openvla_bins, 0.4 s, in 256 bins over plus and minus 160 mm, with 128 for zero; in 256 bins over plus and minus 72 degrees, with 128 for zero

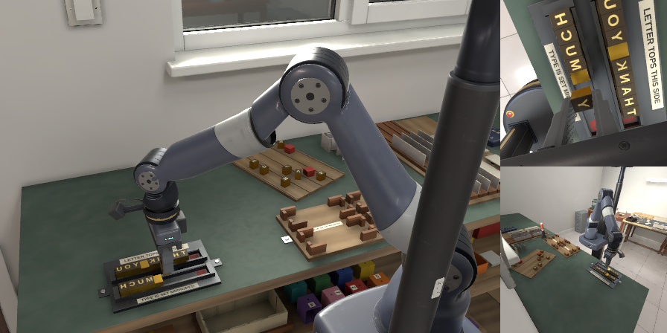R -176 201 965, -2 86 51, -38 -47 79, 23. Base. Camera 728, 1 -86 -50

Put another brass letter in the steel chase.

127 133 131 128 129 128 0 128 128 128
